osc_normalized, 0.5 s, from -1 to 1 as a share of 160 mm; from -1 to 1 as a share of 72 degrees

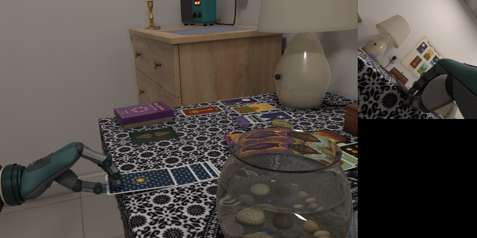R 505 -284 13, 67 -46 -59, 48 -33 81, 3, tips 15 35 124, 21 53 125, 4 53 125. Base. Camera 224 -718 290, 69 65 -32, 67 -74 -6

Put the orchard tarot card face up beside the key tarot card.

[0.071, -0.040, 0.370, 0.000, 0.000, 0.000, 1.00, 0.008, 0.077, -0.019, -0.006, -0.063, -0.014, 0.000, 0.005, -0.006, 0.000, 0.000, 0.000]
